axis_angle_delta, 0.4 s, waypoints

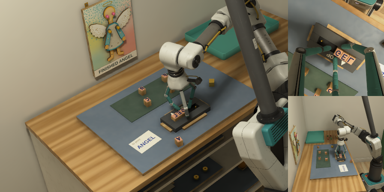R 493 -42 51, -2 -17 -99, 17 97 -17, 38, tips 0 -23 198, 24 11 199, -24 11 199. Base. Camera -431 1084 1279, 56 -55 -62, -75 -66 -9

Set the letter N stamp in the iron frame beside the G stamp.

position: 0.3 -0.4 2.0; rotation: 0.43 0.90 -0.04 0.5; gripper: 4.3; thumb: 0.0 -0.5 0.1; index: 0.1 0.3 0.0; middle: 0.0 0.3 0.0
base: 0.0 -0.1 0.0
